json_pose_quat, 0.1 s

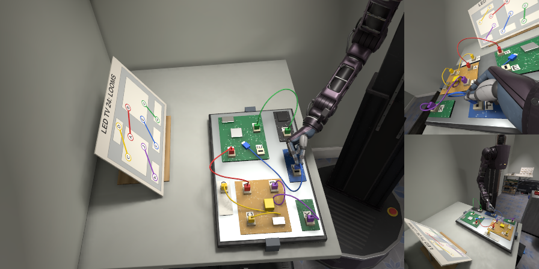R 361 -210 110, 77 51 -39, 47 -86 -18, 0, tips 13 34 106, 14 46 106, 5 38 53, -9 36 47, -18 35 43. Base. Camera 1019 -71 1040, -50 -38 -78, -55 83 -6
{"arm": {"position": [0.361, -0.210, 0.110], "rotation": [0.211, -0.820, -0.158, -0.509], "gripper": 0.000, "thumb": [0.013, 0.034, 0.106], "index": [0.014, 0.046, 0.106], "middle": [0.005, 0.038, 0.053], "ring": [-0.009, 0.036, 0.047], "little": [-0.018, 0.035, 0.043]}, "base": [0.000, 0.000, 0.000]}

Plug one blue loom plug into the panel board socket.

{"arm": {"position": [0.361, -0.209, 0.108], "rotation": [0.223, -0.807, -0.137, -0.529], "thumb": [0.014, 0.058, 0.097], "index": [0.018, 0.022, 0.096], "middle": [0.005, 0.038, 0.052], "ring": [-0.009, 0.035, 0.047]}}
